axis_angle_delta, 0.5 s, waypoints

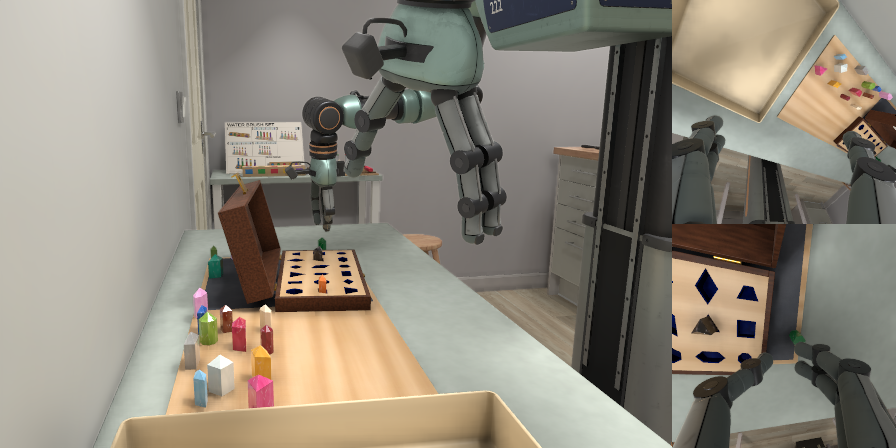R 326 -451 97, -4 -16 -99, 9 -98 16, 23, tips 0 -21 146, 12 19 147, -12 19 147. L 363 281 279, 0 -26 -97, 50 -84 22, 126, tips 0 75 145, 12 -74 147, -12 -74 147. Base. Camera 507 722 348, -17 -96 -21, -98 17 0

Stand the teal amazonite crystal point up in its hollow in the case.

right position: 9.0 -7.7 -0.1; rotation: 0.27 0.29 0.92 9.3; thumb: 0.0 0.0 0.0; index: 0.0 0.0 0.0; middle: 0.0 0.0 0.0
left position: 0.0 0.0 0.0
base: 0.0 0.0 0.0
